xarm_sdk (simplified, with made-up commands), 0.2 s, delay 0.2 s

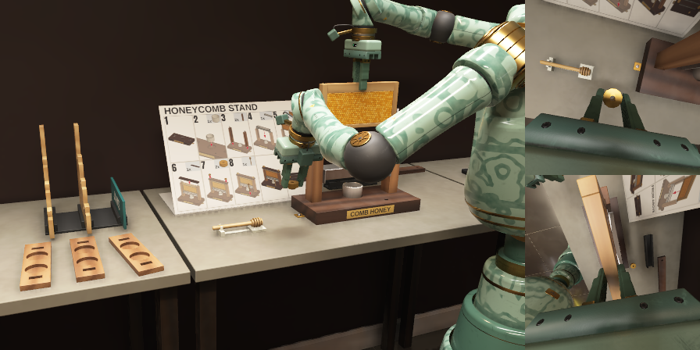R 477 -27 353, 0 0 -100, 87 -50 0, 20. L 506 246 133, 29 -17 -94, -51 -86 0, 31. Base. Camera -179 1292 509, 57 -77 -28, -80 -60 2
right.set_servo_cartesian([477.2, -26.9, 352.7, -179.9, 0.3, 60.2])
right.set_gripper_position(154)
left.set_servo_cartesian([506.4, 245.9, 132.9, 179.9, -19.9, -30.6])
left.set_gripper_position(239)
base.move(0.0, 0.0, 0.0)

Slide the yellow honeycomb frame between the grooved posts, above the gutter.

right.set_servo_cartesian([476.6, -27.3, 297.7, -179.9, 0.4, 60.2])
right.set_gripper_position(64)
left.set_servo_cartesian([506.2, 245.7, 133.2, 179.9, -19.9, -30.4])
left.set_gripper_position(163)
